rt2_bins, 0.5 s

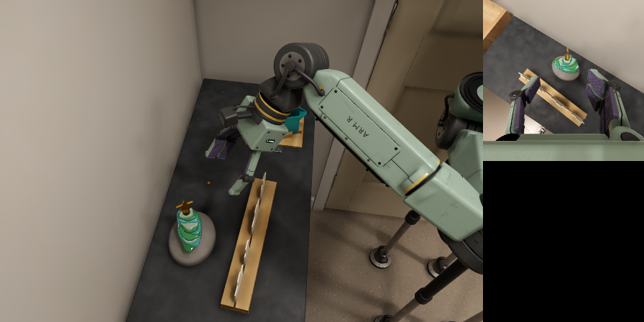R 725 206 255, 46 28 -84, 53 -85 0, 80. Camera 634 617 840, 9 -60 -80, -99 -15 0

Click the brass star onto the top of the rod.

0 126 127 129 128 128 128 84
